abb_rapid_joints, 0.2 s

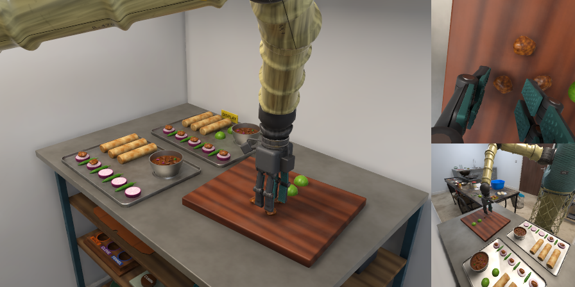R joints 117 55 22 96 -74 -45 -54, 691 -527 75, 0 0 -100, 98 -20 0, 44. Torso joints 799. Base. Camera -115 -866 639, 76 48 -43, 53 -85 0
MoveAbsJ [117.0,55.1,22.4,95.7,-74.4,-45.4,-53.5], vmax, fine, tool0;
g_MoveTo 44.1;
Set_torso [799.3];
Set_base [0.0,0.0,0.0];

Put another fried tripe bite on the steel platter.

MoveAbsJ [115.8,54.7,22.6,95.0,-74.2,-44.5,-53.7], vmax, fine, tool0;
Set_base [0.1,0.0,0.0];
